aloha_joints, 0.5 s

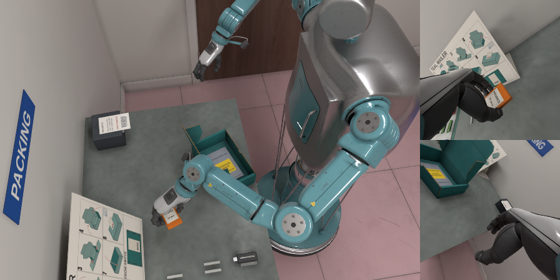R joints 13 79 -28 131 53 -48 22, 387 -301 143, 4 -4 -100, 87 50 1, 57, tips 15 11 125, 21 83 125, 4 83 125. L joints 57 33 -56 89 23 -84 62, 589 247 133, -1 5 -100, -93 -36 -1, 43, tips 15 -18 124, 21 -77 125, 4 -77 125. Torso joints 369. Base. Camera 513 702 1211, -7 -55 -84, -99 15 -2
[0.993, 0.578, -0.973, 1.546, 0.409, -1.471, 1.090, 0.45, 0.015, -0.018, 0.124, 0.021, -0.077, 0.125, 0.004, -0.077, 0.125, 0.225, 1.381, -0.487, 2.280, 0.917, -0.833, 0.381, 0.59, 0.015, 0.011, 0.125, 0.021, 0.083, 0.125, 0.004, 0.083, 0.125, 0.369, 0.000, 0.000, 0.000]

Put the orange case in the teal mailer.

[0.993, 0.578, -0.973, 1.543, 0.410, -1.469, 1.089, 0.30, 0.016, -0.031, 0.122, 0.021, -0.069, 0.124, 0.004, -0.071, 0.124, 0.227, 1.378, -0.487, 2.279, 0.917, -0.836, 0.380, 0.59, 0.015, 0.011, 0.124, 0.021, 0.083, 0.125, 0.004, 0.083, 0.125, 0.369, -0.053, 0.063, 0.022]
